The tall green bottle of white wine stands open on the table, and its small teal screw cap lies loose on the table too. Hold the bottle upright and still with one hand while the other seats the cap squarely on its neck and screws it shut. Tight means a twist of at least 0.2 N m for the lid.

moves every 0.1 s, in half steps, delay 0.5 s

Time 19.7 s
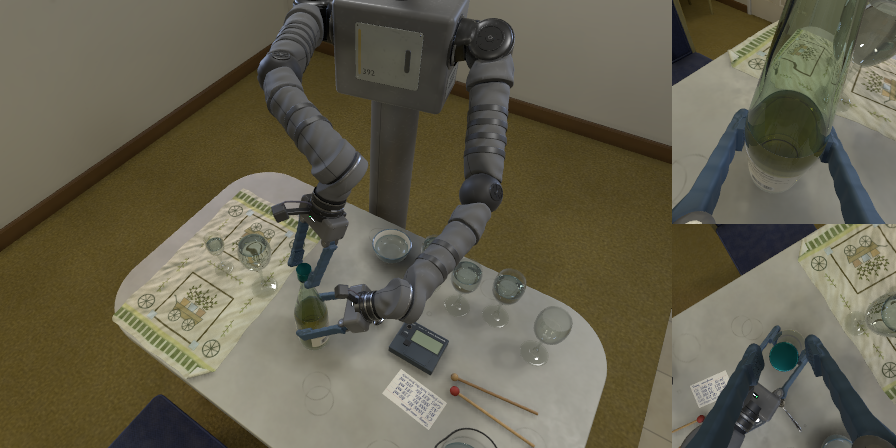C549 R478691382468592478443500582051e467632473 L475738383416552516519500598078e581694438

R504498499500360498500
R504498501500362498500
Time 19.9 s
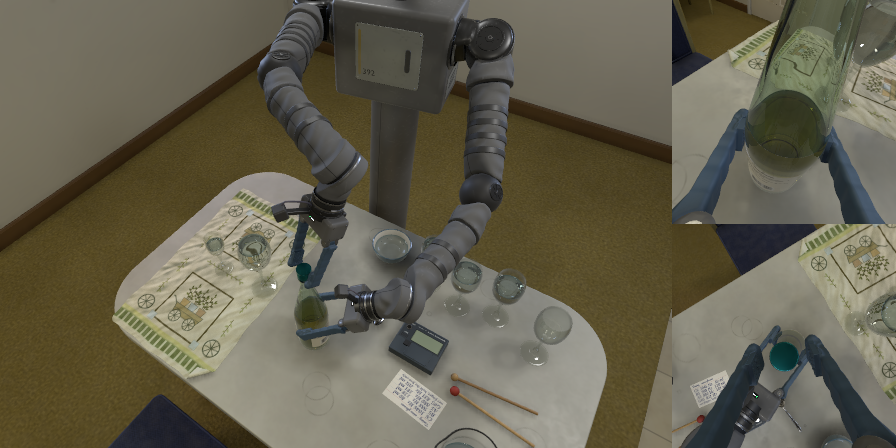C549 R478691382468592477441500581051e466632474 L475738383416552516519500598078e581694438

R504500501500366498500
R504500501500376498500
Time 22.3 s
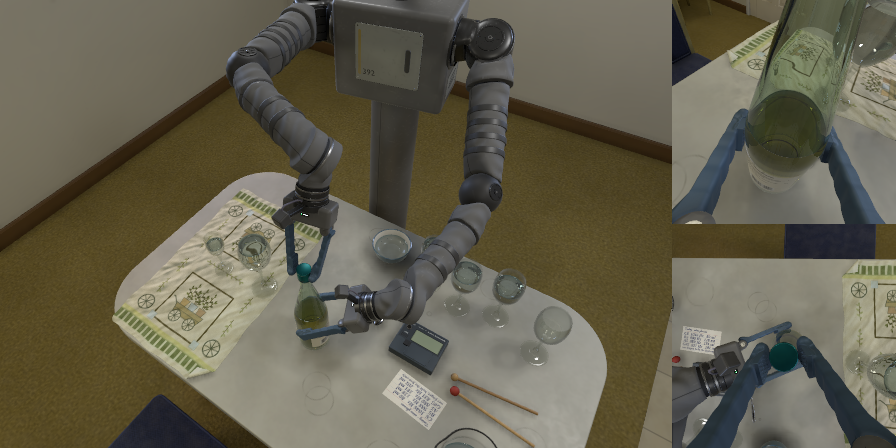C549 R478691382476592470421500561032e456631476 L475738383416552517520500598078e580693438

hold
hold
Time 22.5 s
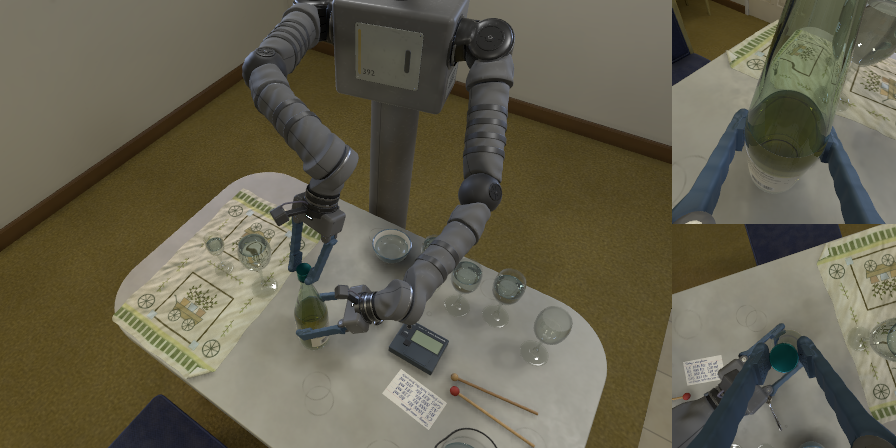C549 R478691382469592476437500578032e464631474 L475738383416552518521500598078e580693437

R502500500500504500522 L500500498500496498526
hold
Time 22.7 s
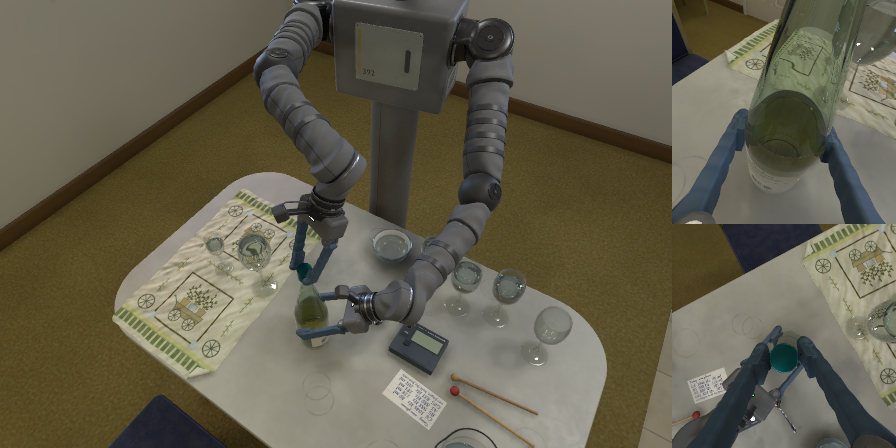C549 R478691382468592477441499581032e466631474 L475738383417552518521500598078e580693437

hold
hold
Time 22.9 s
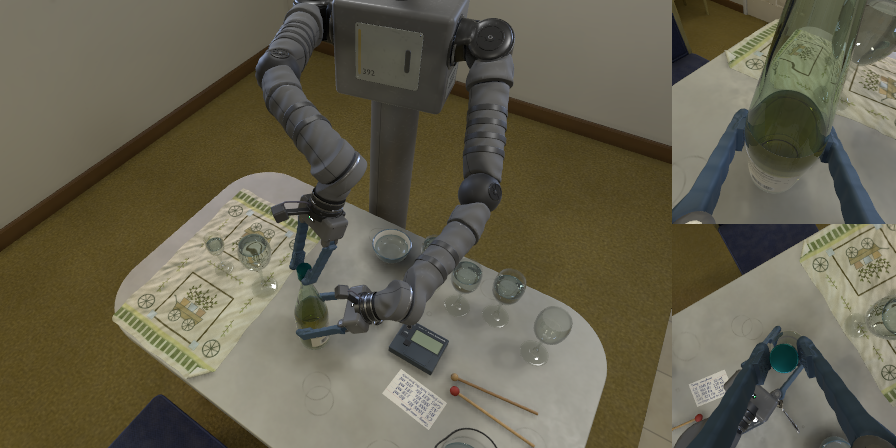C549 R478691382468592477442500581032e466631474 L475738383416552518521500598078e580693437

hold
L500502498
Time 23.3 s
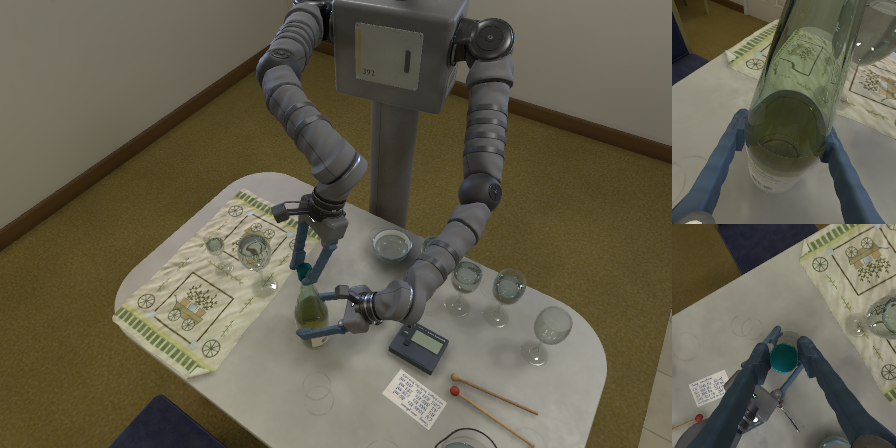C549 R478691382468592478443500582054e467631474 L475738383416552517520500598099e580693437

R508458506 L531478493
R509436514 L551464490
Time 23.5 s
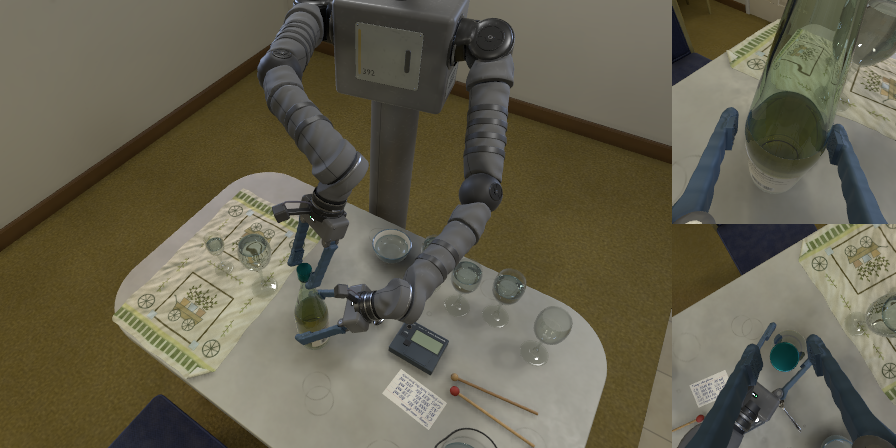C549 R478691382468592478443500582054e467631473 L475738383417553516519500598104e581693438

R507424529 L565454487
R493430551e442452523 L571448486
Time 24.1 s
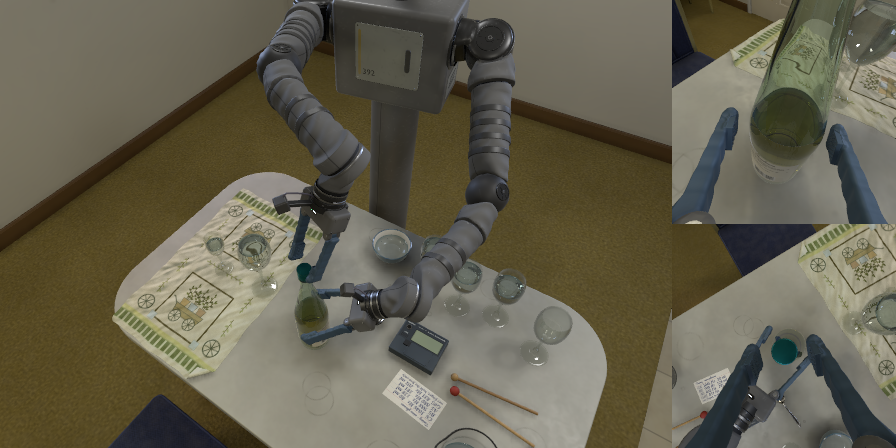C549 R479683384468592478443500582054e465625475 L481734382417553516519500598104e589693436

R477486554 L541468491
R489494531 L523482495
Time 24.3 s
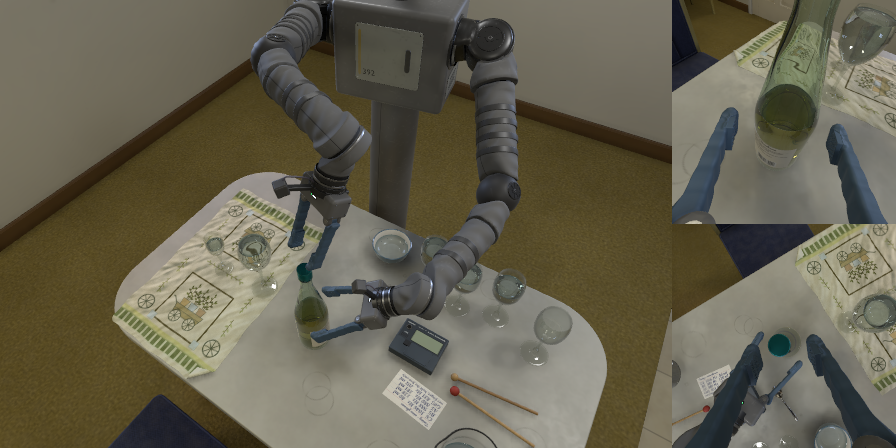C549 R478676390468592477443500582054e458621477 L489728380417553516519500598104e595691436

R495498513
hold
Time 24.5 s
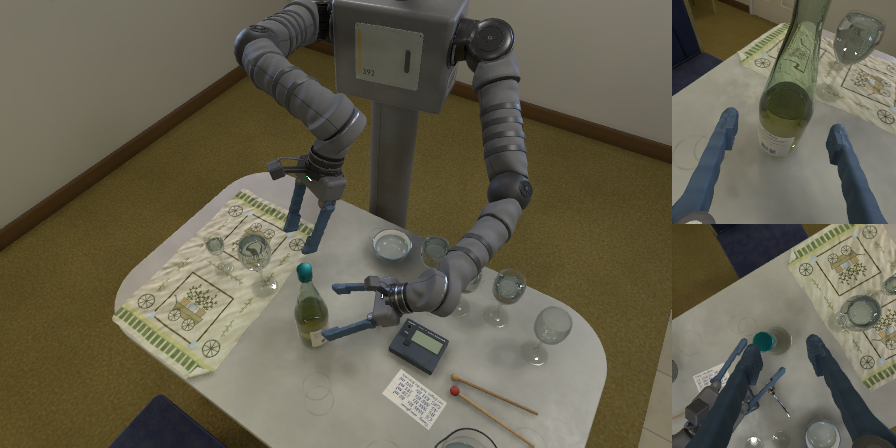C549 R475673398467592477443500582054e449617481 L495723379417553515518500598104e601690435

hold
hold
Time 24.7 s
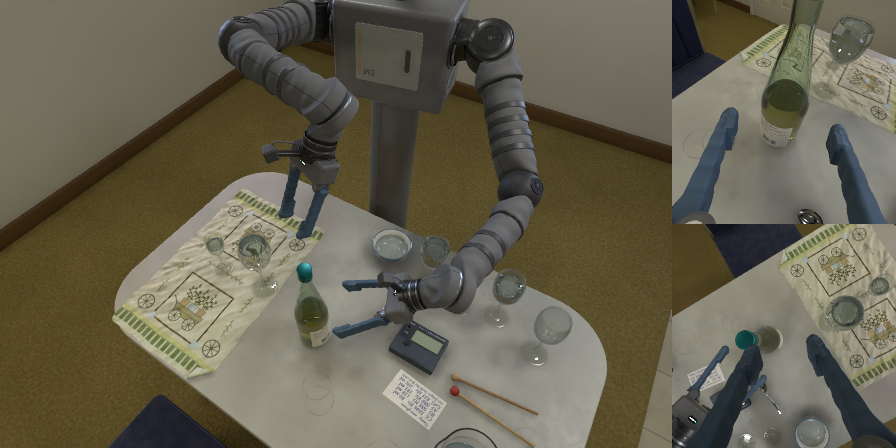C549 R473671403468592477443501582054e443616484 L500720379417553515518500598104e604689435

hold
hold
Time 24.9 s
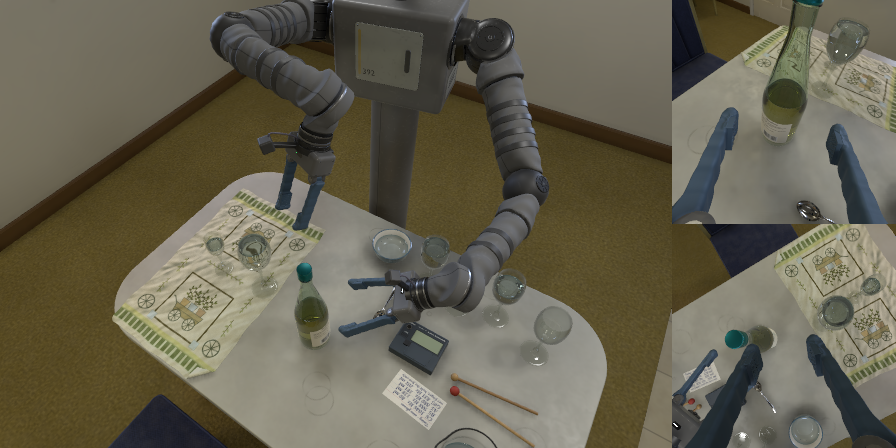C549 R472671405468592477443500582054e442615485 L501719378417553516519500598104e605688435

hold
hold
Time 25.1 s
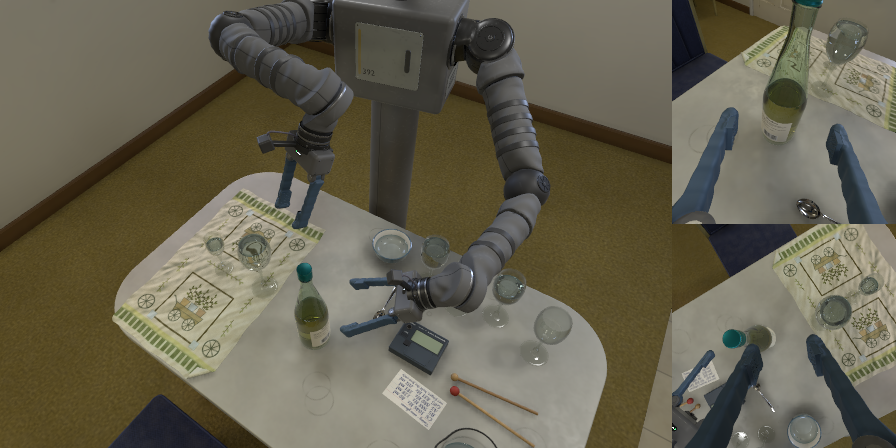C549 R472671405468592478443500582054e442615485 L501719378417553516519500598104e605688435

hold
hold
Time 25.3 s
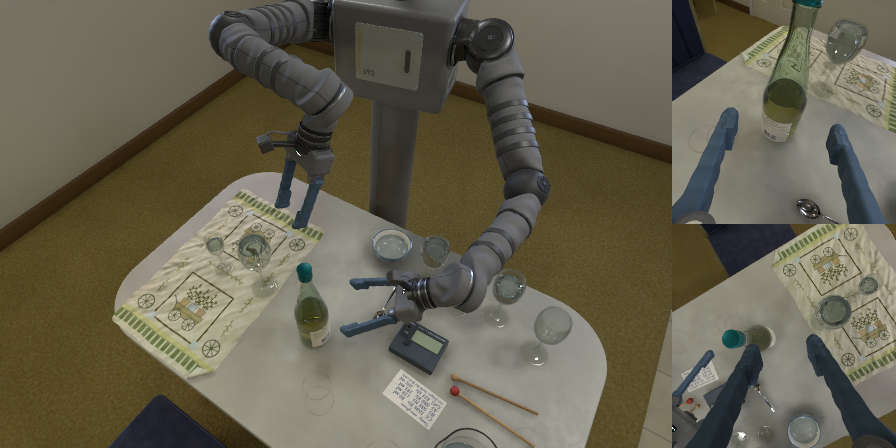C549 R472671405468592478443500582054e442615485 L501719378417553516519500598104e605688435

hold
hold
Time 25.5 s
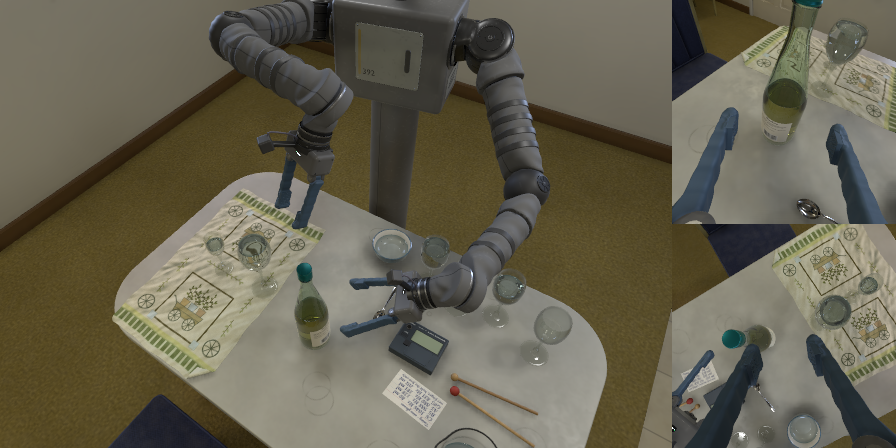C549 R472671405468592478443500582054e442615485 L501719378417553516519500598104e605688435

hold
hold
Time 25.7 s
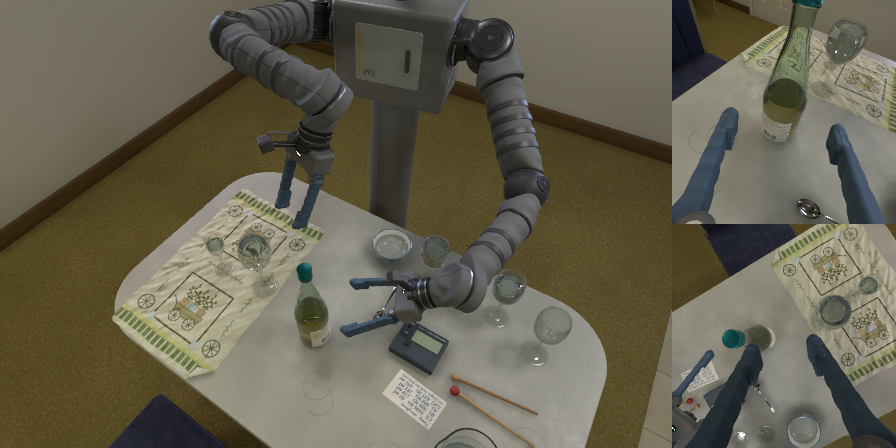C549 R472671405468592478443500582054e442615485 L501719378417553516519500598104e605688435

hold
hold
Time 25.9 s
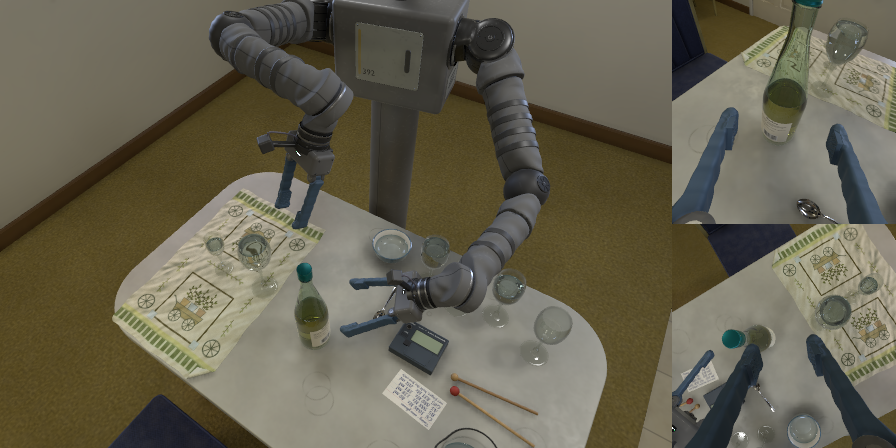C549 R472671405468592478443500582054e442615485 L501719378417553516519500598104e605688435

done
